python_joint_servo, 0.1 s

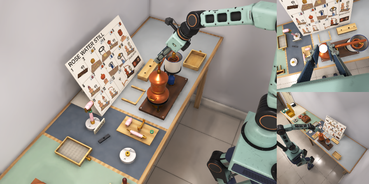R joints -1 3 -19 116 18 32 150, 535 -116 348, 52 -1 -85, -2 -100 0, 29. Torso joints 345. Base. Camera 154 780 1167, 33 -59 -74, -88 -47 -1
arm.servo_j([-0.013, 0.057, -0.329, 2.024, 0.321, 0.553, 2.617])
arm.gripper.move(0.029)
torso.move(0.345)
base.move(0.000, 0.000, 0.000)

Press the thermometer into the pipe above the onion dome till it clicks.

arm.servo_j([-0.012, 0.064, -0.327, 2.035, 0.331, 0.538, 2.607])
arm.gripper.move(0.020)
